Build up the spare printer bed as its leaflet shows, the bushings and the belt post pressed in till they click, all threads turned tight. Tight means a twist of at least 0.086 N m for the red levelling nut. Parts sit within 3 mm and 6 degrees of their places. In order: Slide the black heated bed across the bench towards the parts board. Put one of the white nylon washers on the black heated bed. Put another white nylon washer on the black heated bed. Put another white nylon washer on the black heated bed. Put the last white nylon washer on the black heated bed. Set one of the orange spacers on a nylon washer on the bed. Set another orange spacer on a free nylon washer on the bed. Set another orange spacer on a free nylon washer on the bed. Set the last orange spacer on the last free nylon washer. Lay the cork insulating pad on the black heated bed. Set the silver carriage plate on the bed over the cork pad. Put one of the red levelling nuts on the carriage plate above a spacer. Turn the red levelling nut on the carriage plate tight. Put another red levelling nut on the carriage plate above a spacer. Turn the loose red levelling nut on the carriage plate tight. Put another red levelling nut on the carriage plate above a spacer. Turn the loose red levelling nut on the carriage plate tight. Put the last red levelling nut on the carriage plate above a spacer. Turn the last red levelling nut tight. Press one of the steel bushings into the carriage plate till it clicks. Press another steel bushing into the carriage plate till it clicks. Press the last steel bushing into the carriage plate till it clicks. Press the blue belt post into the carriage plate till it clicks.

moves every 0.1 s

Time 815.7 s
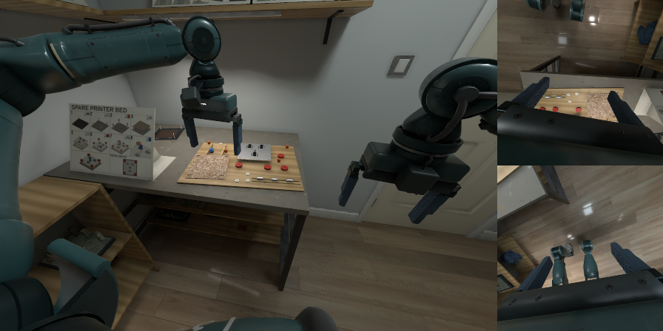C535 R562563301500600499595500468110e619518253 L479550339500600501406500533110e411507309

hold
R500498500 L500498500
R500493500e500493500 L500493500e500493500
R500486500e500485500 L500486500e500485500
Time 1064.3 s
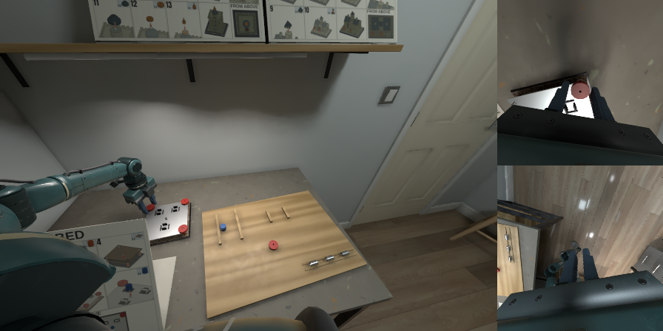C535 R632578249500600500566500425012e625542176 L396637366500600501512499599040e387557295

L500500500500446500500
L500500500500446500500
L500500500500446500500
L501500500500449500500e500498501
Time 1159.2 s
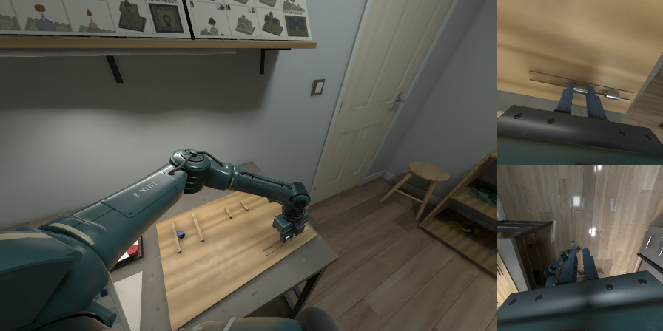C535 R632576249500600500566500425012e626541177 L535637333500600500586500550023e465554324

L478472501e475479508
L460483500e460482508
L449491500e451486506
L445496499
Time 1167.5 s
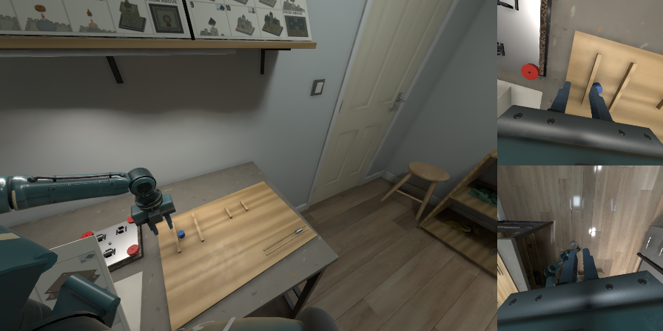C535 R632576249500600500566500425012e626541177 L430627334500600500586501552035e379542284

L555499503
L555499503e527498540
L554499503e530495539
L554499503
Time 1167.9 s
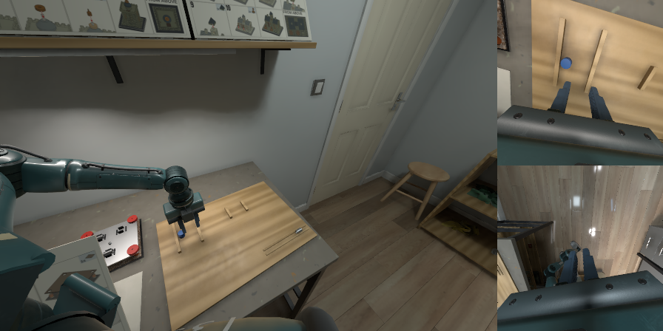C535 R632576249500600500566500425012e626541177 L453626335500600500586500551035e390541301

L554499503
L554499503
L555499503
L555500503
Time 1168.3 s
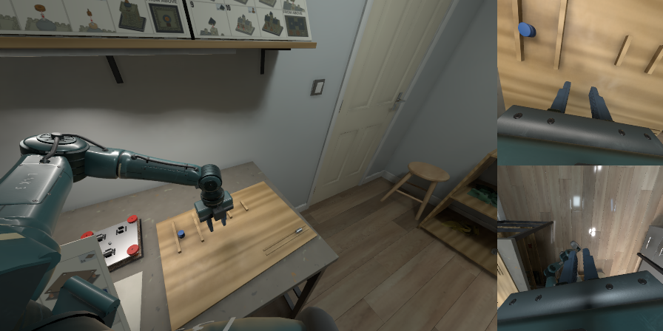C535 R632576249500600500566500425012e626541177 L476626336500600499586501551035e407542316

L555500503e548501524
L555500503
L554499504
L555500503
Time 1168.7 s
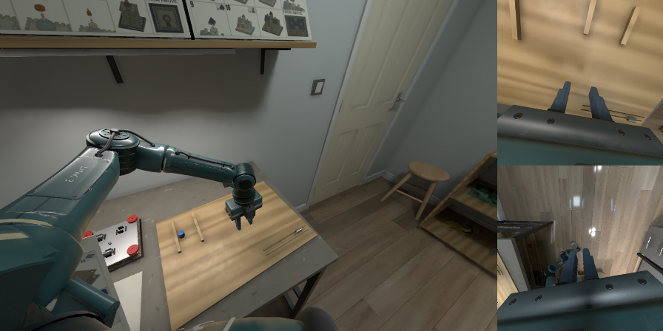C535 R632576249500600500566500425012e626541177 L500625338500600499586501551035e428543325

L555501503
L555501503e553506505
L555501503e552504501
L554503503e553506497
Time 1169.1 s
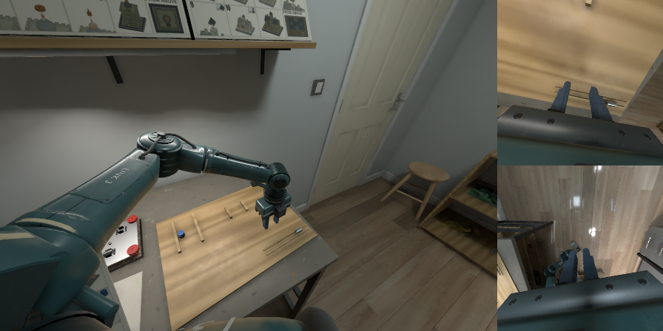C535 R632576249500600500566500425012e626541177 L523626339500600499586501551035e451546327

L554505503
L550505503
L546505503501501499500
L534505503
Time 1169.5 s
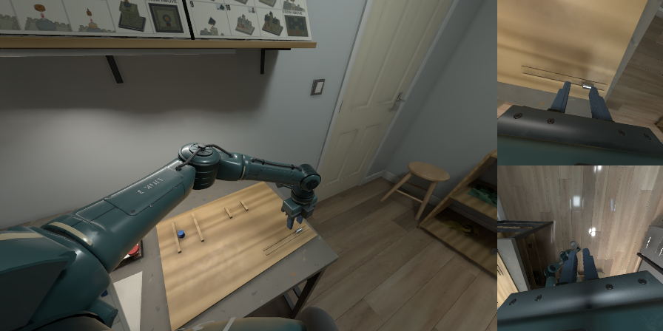C535 R632576249500600500566500425012e626541177 L544628340500600499586501551035e472551323

L522504502
L510501502
hold
hold
hold
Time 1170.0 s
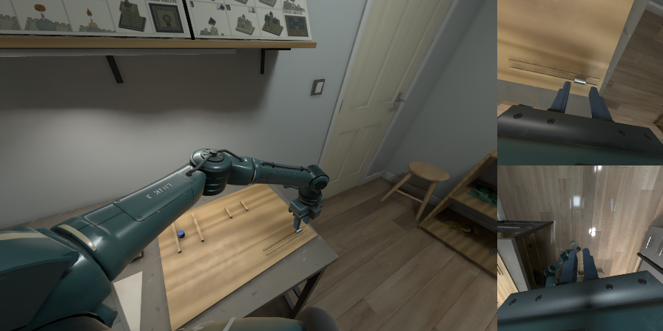C535 R632576249500600500566500425012e626541177 L548629341500600500586500551035e479553320

hold
hold
L500501501
hold
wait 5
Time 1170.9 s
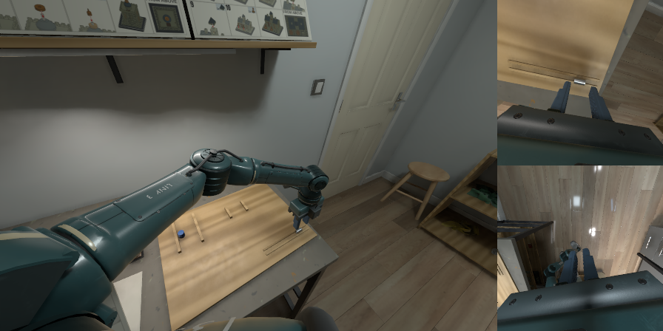C535 R632576249500600500566500425012e626541177 L548629341500600500586500551035e479553320

L499511499
L499522499
L500524499
L501517500
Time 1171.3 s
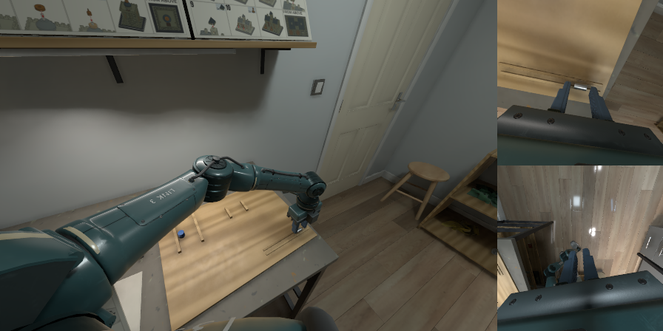C535 R632576249500600500566500425012e626541177 L548636341500600499586500551035e480557318

L500509500
hold
hold
L500500500
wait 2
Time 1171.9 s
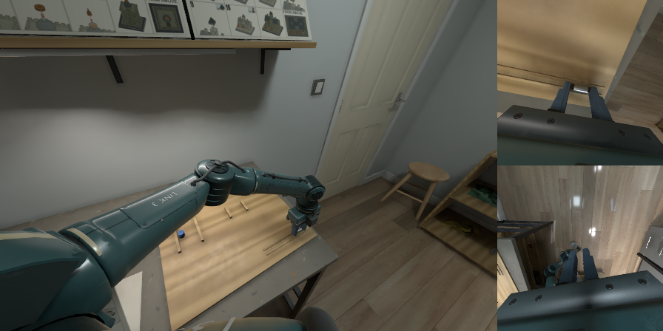C535 R632576249500600500566500425012e626541177 L548638340500600500586500551035e480559318

hold
L501500500
hold
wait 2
L500500500501500501479
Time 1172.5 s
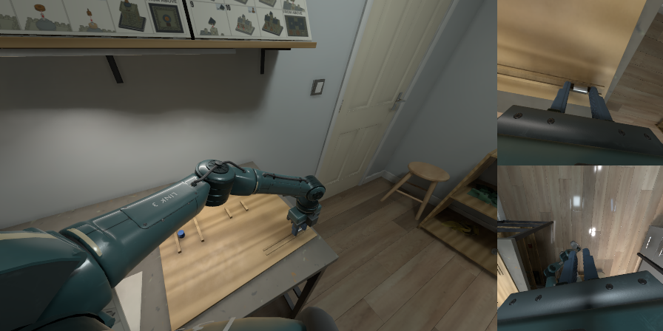C535 R632576249500600500566500425012e626541177 L548638340500600500586500551035e481559318

hold
hold
hold
hold
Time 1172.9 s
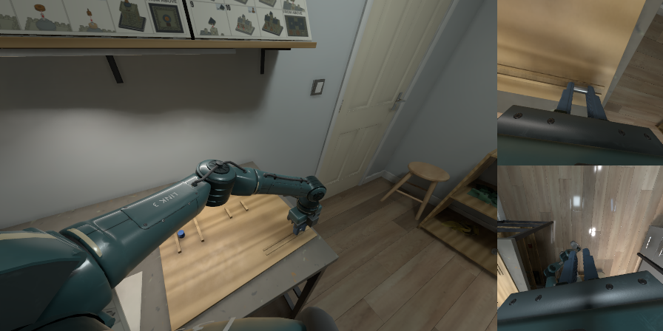C535 R632576249500600500566500425012e626541177 L548638340499600501586500551023e481559318

L499485500e497488505
L495472500e487479509
L477473500e470478516
L459482499499499500500e456482519
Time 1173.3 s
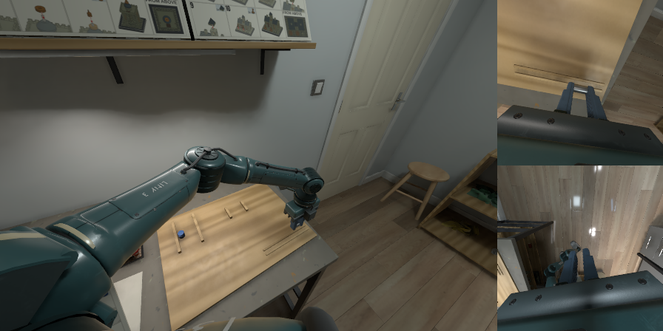C535 R632577249500600500566500425012e626541177 L542629340500600501586500551023e475552322

L448491499e446486517
L446495499e447490512
L444498499e445493507
L445499499e448491503
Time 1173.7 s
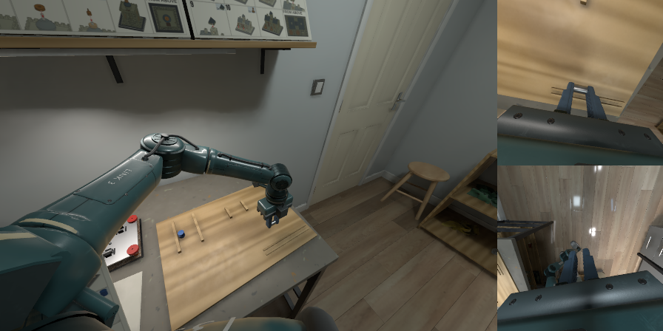C535 R632576249500600500566500425012e626542177 L519627340500600501586500551023e452547327

L444499499
L445499499
L444498500
L445498500
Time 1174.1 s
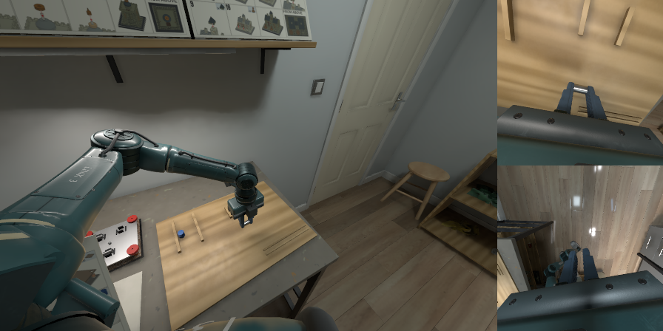C535 R632576249500600500566500425012e626541177 L495626340500600501586500551023e430544325

L445499499e450492484
L445499499
L445499499
L445499499
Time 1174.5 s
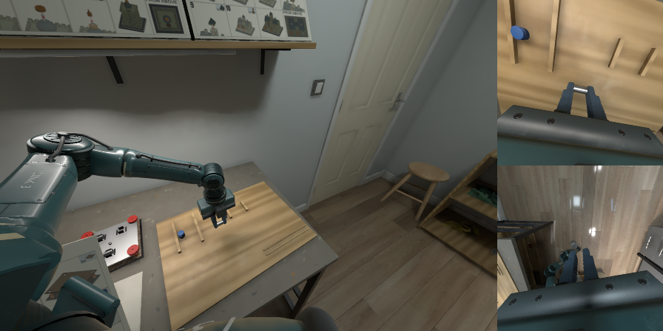C535 R632577249500600500566500425012e626541177 L472626339500600500586500551023e409542317

L445499499
L446499500
L445500499
L445500499
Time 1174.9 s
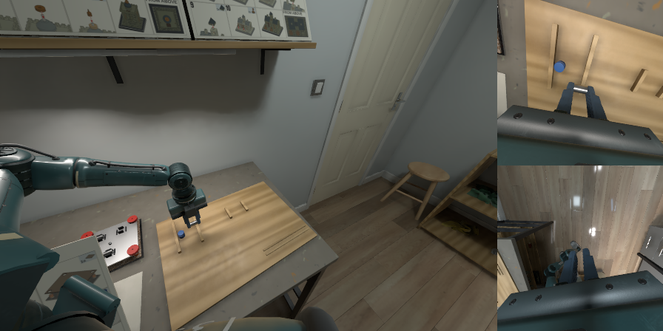C535 R632577249500600500566500425012e626541177 L449626339500600501586500551023e392542303

L445500499
L445499500
L445500500500499500500
L446500500
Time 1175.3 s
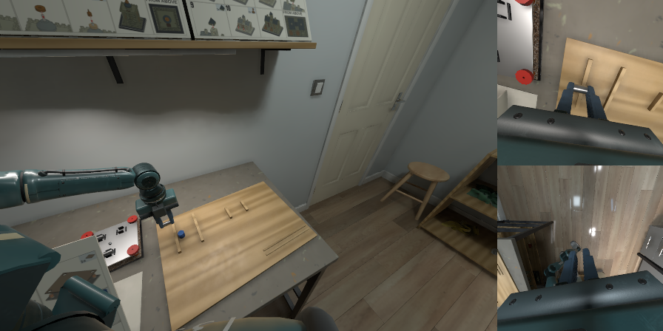C535 R632577249500600500566500425012e626541177 L425626339500600500586500552023e381542287

L445501499
L445501499
L446503500
L446504500e494502480
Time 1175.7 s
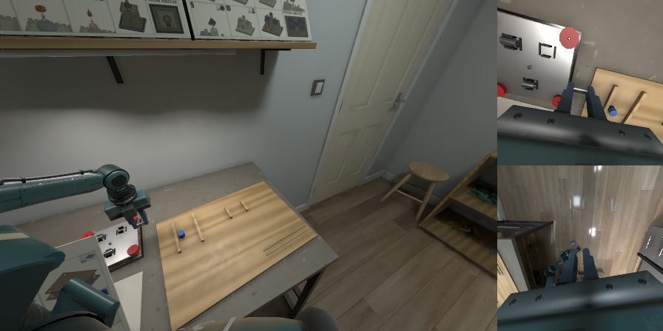C535 R632577249500600500566500425012e626541177 L402626338500600500586500552023e375542275

L448505499e496503484
L453506500500500500500e498503489
L466505500
L477503500
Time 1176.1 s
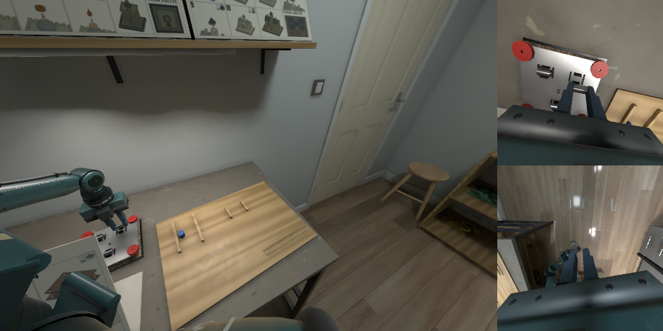C535 R632576249500600500566500425012e626541177 L384629338500600500586500552023e374543270

L489501500
L497500500
L500500500
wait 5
L500505501
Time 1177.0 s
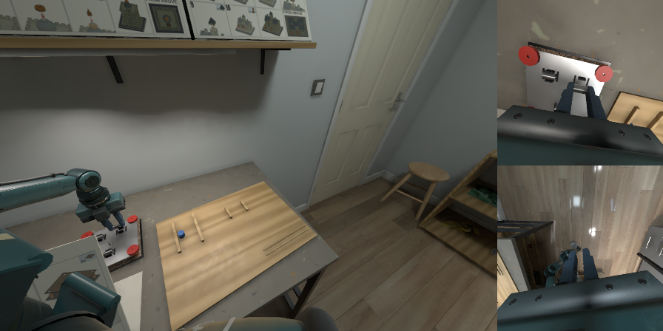C535 R632576249500600500566500425012e626541177 L383629338500600500585500552023e373543270

L501510501
L501512501
L500510500
L500508500
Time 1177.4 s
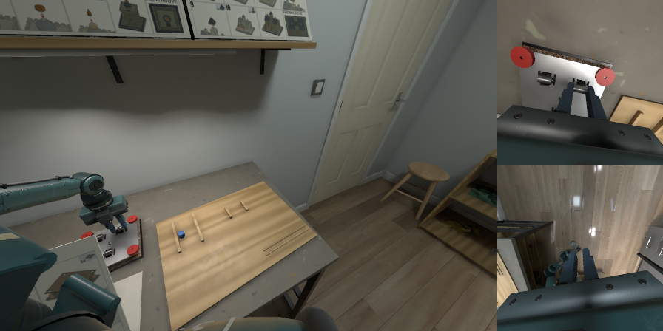C535 R632576249500600500566500425012e626541177 L383633338500600500585500552023e374543272

L500507500
hold
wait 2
L499503499
L499502499
